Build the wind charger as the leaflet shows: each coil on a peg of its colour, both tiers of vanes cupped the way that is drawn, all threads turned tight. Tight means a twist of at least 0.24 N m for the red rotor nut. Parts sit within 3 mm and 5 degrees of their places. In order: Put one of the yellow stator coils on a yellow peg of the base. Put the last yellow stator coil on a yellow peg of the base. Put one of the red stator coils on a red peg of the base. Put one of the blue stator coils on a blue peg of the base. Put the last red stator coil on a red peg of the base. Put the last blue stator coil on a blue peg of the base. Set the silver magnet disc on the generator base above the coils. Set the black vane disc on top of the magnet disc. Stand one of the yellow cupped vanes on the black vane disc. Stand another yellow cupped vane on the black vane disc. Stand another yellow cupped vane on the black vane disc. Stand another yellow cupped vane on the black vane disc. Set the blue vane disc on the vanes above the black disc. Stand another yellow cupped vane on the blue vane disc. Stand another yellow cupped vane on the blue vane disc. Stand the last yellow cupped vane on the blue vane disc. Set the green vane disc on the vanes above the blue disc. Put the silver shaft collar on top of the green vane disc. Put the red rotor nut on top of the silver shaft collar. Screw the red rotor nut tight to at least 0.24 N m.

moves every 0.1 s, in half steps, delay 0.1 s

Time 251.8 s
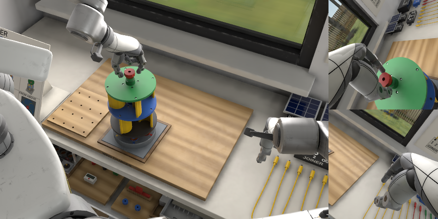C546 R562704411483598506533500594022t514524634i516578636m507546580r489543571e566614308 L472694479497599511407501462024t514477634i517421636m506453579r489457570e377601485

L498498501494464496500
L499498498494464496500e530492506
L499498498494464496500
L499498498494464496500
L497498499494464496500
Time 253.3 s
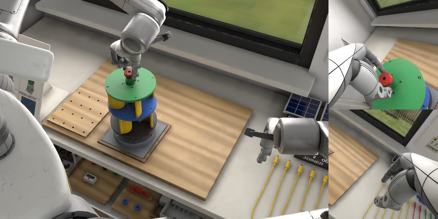C546 R562704411483598506533500594022t514524634i516578636m507546580r489543571e566614308 L472694480501600500563500422024t514477634i517421636m507453580r489457572e419602488

L497500497500390500500
L499498496500392500500
L497498497498390501500e497528510
L497500499497390499500
L497500499499392498500
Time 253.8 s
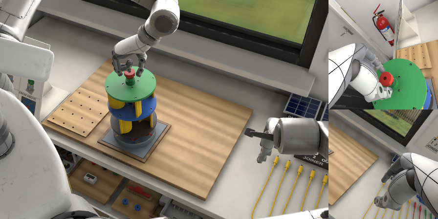C546 R562704411483598506533500594022t514524634i516578636m507546580r489543571e566614308 L472694479499600500600501508024t514477634i517421636m507453580r489457572e423609489

L497500499499392498500
L499498498499390498500e447516512
L499498498499390498500
L499498498499390498500
L499500496499390498500
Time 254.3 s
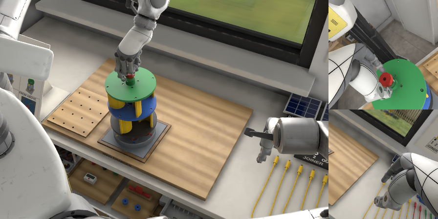C546 R562704411483598506533500594022t514524634i516578636m507546580r489543571e566614308 L472694479499600500550500587024t514477634i517421636m507453580r489457572e411613492

L499498498501402497500
L497498499501426497500e436494494
L499498498500454496500
L501498497499480496500
hold
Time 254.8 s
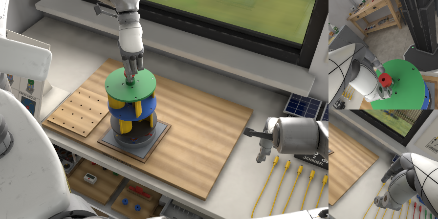C546 R562704411484598506533500594022t514524634i516578636m507546580r489543571e566614308 L472694479499600500478500598024t514477634i517421636m507453580r489457572e393613492

hold
L499498496
hold
hold
L498498494
